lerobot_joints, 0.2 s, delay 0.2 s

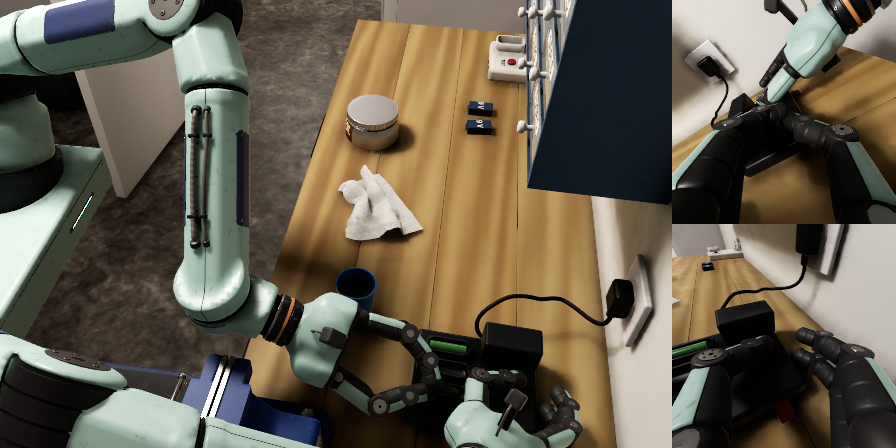R joints 15 73 14 42 24 60 -24, 902 -122 45, 44 79 -42, 86 -51 -6, 28, tips 0 -26 177, 15 24 178, -15 24 178. L joints -14 68 28 96 -163 77 165, 762 -136 68, 92 -8 -39, -25 -88 -41, 0, tips 0 10 176, 15 -3 175, -15 -16 179. Torso joints 531. Camera 727 -585 805, -11 69 -72, 99 15 -1
{"right_j1.pos": 15.4, "right_j2.pos": 73.4, "right_j3.pos": 13.9, "right_j4.pos": 41.9, "right_j5.pos": 23.9, "right_j6.pos": 60.0, "right_j7.pos": -24.4, "right_grip.pos": 18, "right_thumb_x.pos": 0.0, "right_thumb_y.pos": -25.8, "right_thumb_z.pos": 176.5, "right_index_x.pos": 15.2, "right_index_y.pos": 24.4, "right_index_z.pos": 178.0, "right_middle_x.pos": -15.2, "right_middle_y.pos": 24.3, "right_middle_z.pos": 178.0, "left_j1.pos": -13.7, "left_j2.pos": 68.2, "left_j3.pos": 27.8, "left_j4.pos": 95.8, "left_j5.pos": -163.0, "left_j6.pos": 77.3, "left_j7.pos": 165.4, "left_grip.pos": 0, "left_thumb_x.pos": 0.0, "left_thumb_y.pos": 10.2, "left_thumb_z.pos": 176.2, "left_index_x.pos": 15.2, "left_index_y.pos": -3.2, "left_index_z.pos": 175.5, "left_middle_x.pos": -15.2, "left_middle_y.pos": -16.3, "left_middle_z.pos": 178.8, "t1.pos": 531.1}

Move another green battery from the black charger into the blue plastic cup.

{"right_j1.pos": 15.2, "right_j2.pos": 73.8, "right_j3.pos": 13.7, "right_j4.pos": 41.9, "right_j5.pos": 23.7, "right_j6.pos": 59.2, "right_j7.pos": -24.5, "right_grip.pos": 18, "right_thumb_x.pos": 0.0, "right_thumb_y.pos": -26.2, "right_thumb_z.pos": 176.4, "right_index_x.pos": 15.2, "right_index_y.pos": 25.0, "right_index_z.pos": 177.7, "right_middle_x.pos": -15.2, "right_middle_y.pos": 24.2, "right_middle_z.pos": 178.1, "left_j1.pos": -13.7, "left_j2.pos": 67.4, "left_j3.pos": 28.2, "left_j4.pos": 95.5, "left_j5.pos": -162.1, "left_j6.pos": 76.7, "left_j7.pos": 164.6, "left_grip.pos": 0, "left_thumb_x.pos": 0.0, "left_thumb_y.pos": 0.3, "left_thumb_z.pos": 171.9, "left_index_x.pos": 15.2, "left_index_y.pos": -1.2, "left_index_z.pos": 174.5, "left_middle_x.pos": -15.2, "left_middle_y.pos": -3.6, "left_middle_z.pos": 173.8, "t1.pos": 530.7}
